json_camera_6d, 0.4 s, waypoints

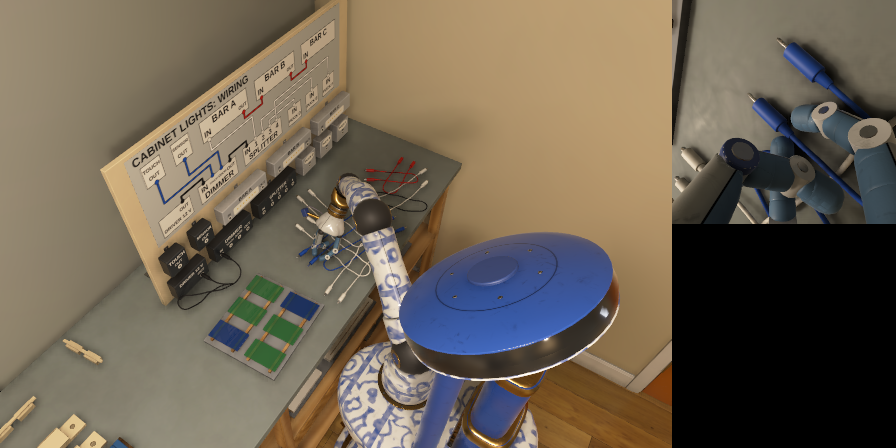R -59 97 1691, -39 86 34, 56 -8 83, 23, tips 0 28 102, 14 6 146, -14 7 146. Base. Camera 1360, 0 -65 -76
{"arm": {"position": [-0.059, 0.097, 1.691], "rotation": [-0.734, -0.512, 0.446, 0.556, -0.075, 0.828], "gripper": 0.023, "thumb": [0.000, 0.028, 0.102], "index": [0.014, 0.006, 0.146], "middle": [-0.014, 0.007, 0.146]}, "base": [0.000, 0.000, 0.000]}

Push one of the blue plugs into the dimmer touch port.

{"arm": {"position": [-0.060, 0.101, 1.693], "rotation": [-0.735, -0.509, 0.448, 0.556, -0.075, 0.828], "gripper": 0.007, "thumb": [0.000, 0.028, 0.102], "index": [-0.004, 0.001, 0.137], "middle": [0.004, 0.001, 0.137]}, "base": [0.000, 0.000, 0.000]}
